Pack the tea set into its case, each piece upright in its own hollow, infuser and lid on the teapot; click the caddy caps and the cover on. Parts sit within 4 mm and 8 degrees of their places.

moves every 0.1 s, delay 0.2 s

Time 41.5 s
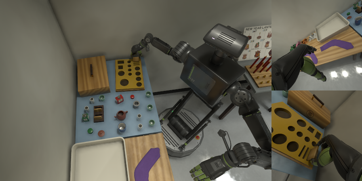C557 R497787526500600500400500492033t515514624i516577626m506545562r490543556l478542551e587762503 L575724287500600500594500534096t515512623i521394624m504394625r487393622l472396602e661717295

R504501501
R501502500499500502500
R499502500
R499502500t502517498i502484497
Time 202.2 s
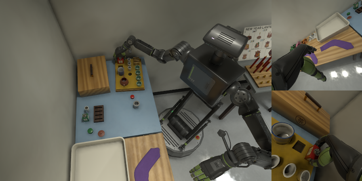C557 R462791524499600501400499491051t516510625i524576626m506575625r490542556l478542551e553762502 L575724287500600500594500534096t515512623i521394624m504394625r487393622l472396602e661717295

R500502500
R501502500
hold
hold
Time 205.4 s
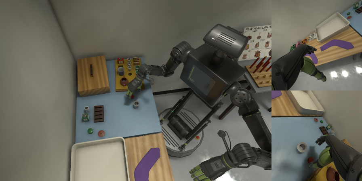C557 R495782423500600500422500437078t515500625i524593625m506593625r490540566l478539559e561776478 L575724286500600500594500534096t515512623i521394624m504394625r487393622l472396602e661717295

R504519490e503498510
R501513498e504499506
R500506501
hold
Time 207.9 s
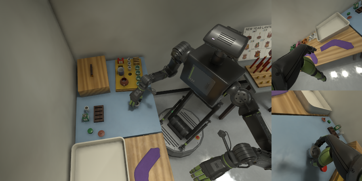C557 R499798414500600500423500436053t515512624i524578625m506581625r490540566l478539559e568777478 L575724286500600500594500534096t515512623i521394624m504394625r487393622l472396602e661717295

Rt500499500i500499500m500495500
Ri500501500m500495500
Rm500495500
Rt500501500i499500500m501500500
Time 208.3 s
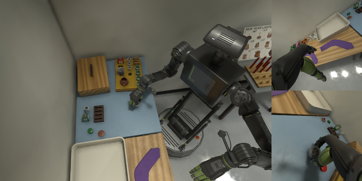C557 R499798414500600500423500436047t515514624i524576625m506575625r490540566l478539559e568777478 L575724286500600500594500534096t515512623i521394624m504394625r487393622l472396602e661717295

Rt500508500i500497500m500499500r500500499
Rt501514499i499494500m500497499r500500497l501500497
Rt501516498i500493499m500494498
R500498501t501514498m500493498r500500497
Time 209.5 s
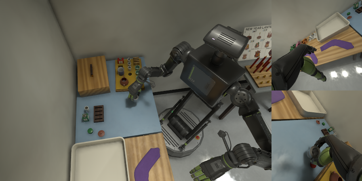C557 R495779421500600500422500437043t515516624i524574626m506573625r491540559l479539553e558776478 L575724286500600500594500534096t515512623i521394624m504394625r487393622l472396602e661717295

R474492558500510500500r500501499l500501499e498492517
R474496558500511500500e500493517
R476500554501509500500e500493516
R478502550501507500500r500502499l500501499
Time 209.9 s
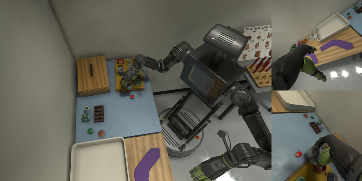C557 R484772444500600500415500448043t515516624i524574626m506573625r490541557l478541552e553772485 L575724286500600500594500534096t515512623i521394624m504394625r487393622l472396602e661717295

R482505541501506500500
R486508531
R492510517
R497509507500501501500
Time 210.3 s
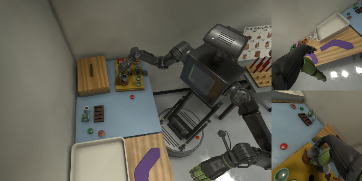C557 R474774464501600500410501457043t515516624i524574626m506573625r490543556l478542551e553769492 L575724287500600500594500534096t515512623i521394624m504394625r487393622l472396602e661717295

R500505502
hold
hold
hold
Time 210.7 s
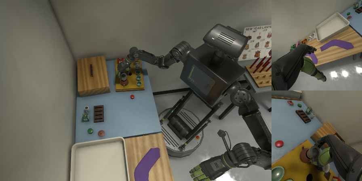C557 R473777467500600500409500458043t515516624i524574626m506573625r490543556l478542551e555769492 L575724286500600500594500534096t515512623i521394624m504394625r487393622l472396602e661717295

hold
hold
R501499500
R501499499
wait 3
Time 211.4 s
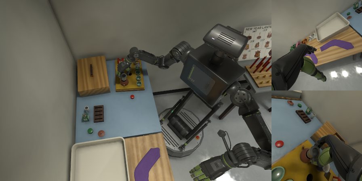C557 R473777466500600500409500458043t515516624i524574626m506573625r490543556l478542551e555769492 L575724286500600500594500534096t515512623i521394624m504394625r487393622l472396602e661717295

R501500501
R501502501499500500500
R501503501
R500503501499500500500
R499503502
R499503502
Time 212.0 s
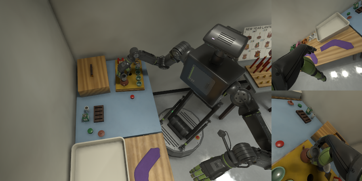C557 R473778466500600499409500458043t515516624i524574626m506573625r490543556l478542551e556769492 L575724286500600500594500534096t515512623i521394624m504394625r487393622l472396602e661717295

R499503501
R500504500
R501505500
R501505500
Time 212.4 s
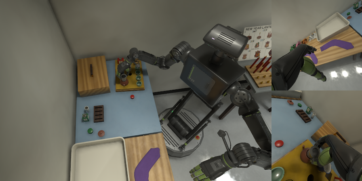C557 R473780467500600499409500458043t515516624i524574626m506573625r490543556l478542551e556770492 L575724286500600500594500534096t515512623i521394624m504394625r487393622l472396602e661717295

R501504501
R501504501
R500505501
R500505500
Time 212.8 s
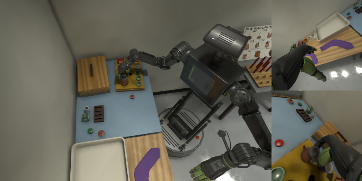C557 R473782467500600499409500458043t515516624i524574626m506573625r490543556l478542551e557770491 L575724286500600500594500534096t515512623i521394624m504394625r487393622l472396602e661717295

R500505500
R501505500
R501505501
R500504501
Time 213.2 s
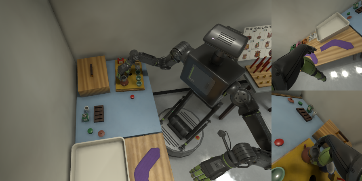C557 R473785467500600499409500458043t515516624i524574626m506573625r490543556l478542551e559771491 L575724286500600500594500534096t515512623i521394624m504394625r487393622l472396602e661717295

R500504501
R500505501
R501505501
R501505500
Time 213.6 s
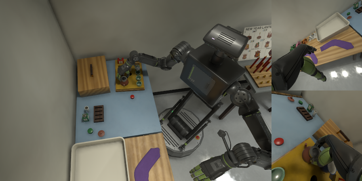C557 R473787467500600499409500458043t515516624i524574626m506573625r490543556l478542551e560771490 L575724286500600500594500534096t515512623i521394624m504394625r487393622l472396602e661717295

R500505500
R500505500
R500499501
R501499501
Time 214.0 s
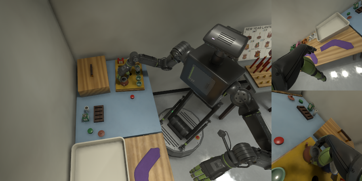C557 R473789467500600499409499458043t515516624i524574626m506573625r490543556l478542551e561771490 L575724286500600500594500534096t515512623i521394624m504394625r487393622l472396602e661717295

hold
hold
hold
hold
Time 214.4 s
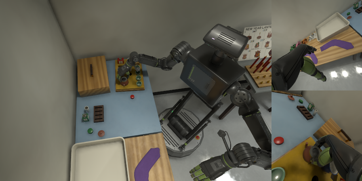C557 R473789467500600499409499458043t515516624i524574626m506573625r490543556l478542551e561771490 L575724286500600500594500534096t515512623i521394624m504394625r487393622l472396602e661717295

Rt501513498i500494499m500494498
Rt500506499i500497499m500497499
Rt500499500i500501500m500501500
Rt500497500i499503500m500503500
Rt500496500i499505500m500505500
R500497500t500491500i500511500m500512500r500498504l500498503
R500491500t500495500i500508500m500509500r500499504l500499503
R501482500t500498500r500498507l501498506
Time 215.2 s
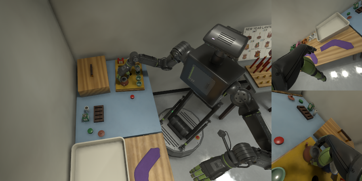C557 R473789467500600499409500458049t515513624i523577626m506576625r490543556l478542551e561771490 L575724286500600500594500534096t515512623i521394624m504394625r487393622l472396602e661717295

R507469499l501500504
R513459497t500501500r500500503l500500503
R515458495r500500502l500500502
R513463496r500500502
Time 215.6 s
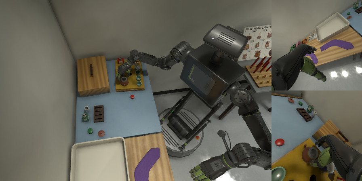C557 R474782466500600499409499458062t515508624i523585626m506585625r490541563l478540556e558770492 L575724286500600500594500534096t515512623i521394624m504394625r487393622l472396602e661717295

R509473497
R506484499r500500502l500500501
R503492500
hold
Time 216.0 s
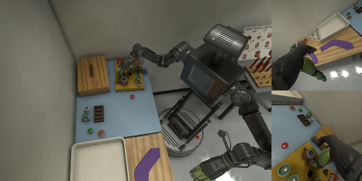C557 R479766464500600499409499458062t515508624i523585626m506585625r490541565l478540558e553767495 L575724286500600500594500534096t515512623i521394624m504394625r487393622l472396602e661717295

Rl501499501
hold
B500500501
B500500508
B500500521
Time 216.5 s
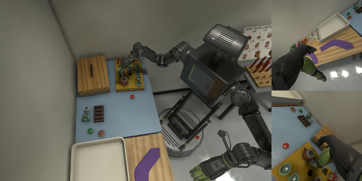C557 R480765464500600499409500458062t515508624i523585626m506585625r490541566l479539560e552767495 L575724286500600500594500534096t515512623i521394624m504394625r487393622l472396602e661717295

B500500536
B500501549
B500501560
B500501567
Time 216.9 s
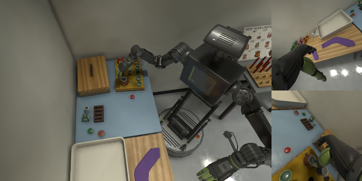C557 R477765454500600499413500451062t515508624i523585626m506585625r490541566l479539560e548767491 L586724284500600500591500541096t515512623i521394624m504394625r487393622l472396602e668717298

R501499500 B500501571
B500501572
B500500570
B500500564
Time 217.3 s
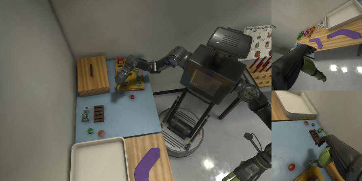C557 R473765425500600499425500434062t515508624i523585626m506585625r490541566l479539560e535767477 L614724281500600500581500559096t515512623i521394624m504394625r487393622l472396602e691717311

B501501554
B501501542
B500500528
B500500513
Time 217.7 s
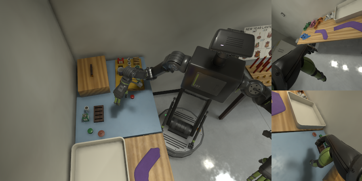C557 R474765400501600499438500422062t515508624i523585626m506585625r490541566l479539560e525767461 L639723284500600500569500573096t515512623i521394624m504394625r487393622l472396602e710717328

hold
hold
hold
hold
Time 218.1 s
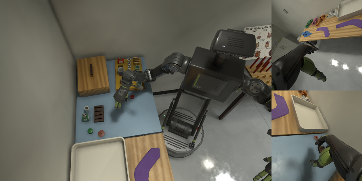C557 R475765395500600499441500419062t515508624i523585626m506585625r490541566l479539560e523767456 L644724284500600500566500575096t515512623i521394624m504394625r487393622l472396602e715717333

hold
R494499502500501500500t500502500m500499500
R486499503500502500500t500507500i500497500m500497500r500500498l500500499
R473499504500504500500t500503500i500499500m500499500r500500499
R461499506500506500500t500508500i500496500m500496500r500500498l500500499
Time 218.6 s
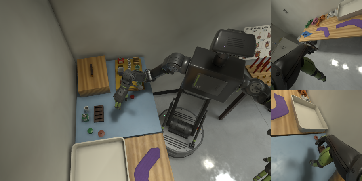C557 R474765395501600499440500420061t515509624i523585626m506585625r490541566l479539560e523767456 L643724284500600500566500575096t515512623i521394624m504394625r487393622l472396602e714717333

R450500508500510500500t500498500i500499500m500499500r500500501l500500501
R443499508500513501500l500500501
R441499509500515501500
R441500509500515501500
